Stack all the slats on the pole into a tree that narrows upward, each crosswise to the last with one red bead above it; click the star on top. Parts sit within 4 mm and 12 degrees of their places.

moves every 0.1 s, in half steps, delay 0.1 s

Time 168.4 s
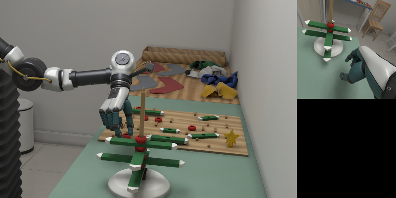C517 R490612533529594483451500413023t515520625i515574626m506544574r490541566l478539559e410581575

hold
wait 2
B500501501
R498496500 B501508508
B501521522
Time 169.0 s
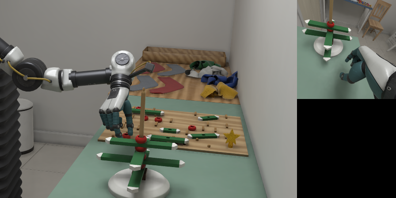C517 R490613533529594484452500412023t515520625i515574626m506544574r490541566l478539559e410581576

B501536539
B501549553
B502558561
B502562565
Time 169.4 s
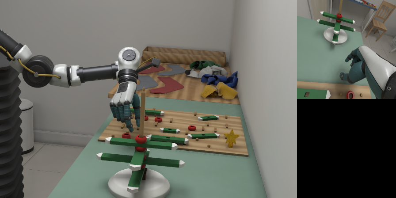C517 R498613561531594487461500408023t515520625i515574626m506544574r490541566l478539559e413581596

R497496497500502500500 B501560565
B501555560
B501546550
B501533536
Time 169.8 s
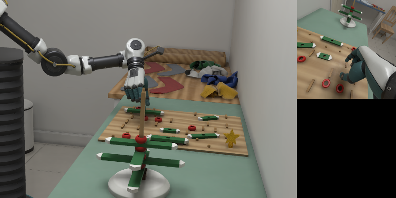C517 R504612617533594492477500403023t515520625i515574626m506544574r490541566l478539559e416581634

R499500496 B500517519
hold
hold
hold
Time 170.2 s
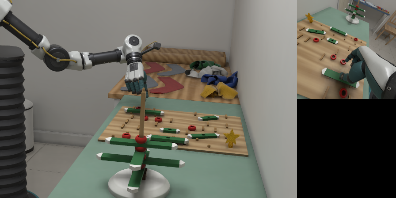C517 R504612637533594494484499401023t515520625i515574626m506544574r490541566l478539559e414581648

hold
hold
hold
hold
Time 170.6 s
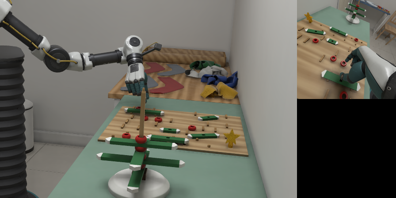C517 R504613636533594495484500401023t515520625i515574626m506544574r490541566l478539559e415581648

hold
hold
hold
R497502513502500500500t501502500i500498500
